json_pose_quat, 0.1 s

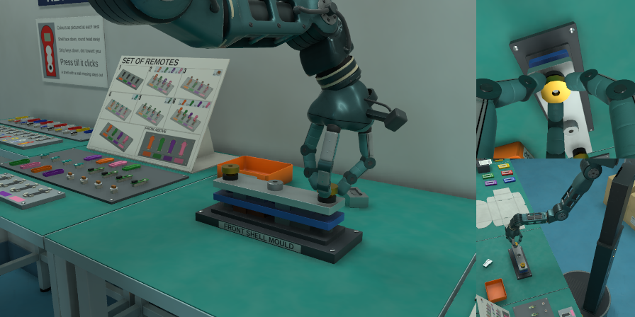R 455 246 98, -13 0 -99, -99 0 13, 23, tips 0 -20 151, 17 10 151, -18 10 151. Base. Camera 246 -391 313, 11 96 -25, 99 -11 0
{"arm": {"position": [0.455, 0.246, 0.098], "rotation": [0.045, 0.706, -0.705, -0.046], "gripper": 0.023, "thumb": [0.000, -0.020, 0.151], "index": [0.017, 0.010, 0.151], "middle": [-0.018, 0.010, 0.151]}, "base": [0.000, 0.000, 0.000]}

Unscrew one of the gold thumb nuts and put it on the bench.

{"arm": {"position": [0.456, 0.246, 0.099], "rotation": [0.052, 0.821, -0.568, -0.036], "gripper": 0.008, "thumb": [0.000, 0.010, 0.133], "index": [-0.019, -0.009, 0.122], "middle": [0.019, -0.011, 0.120]}}
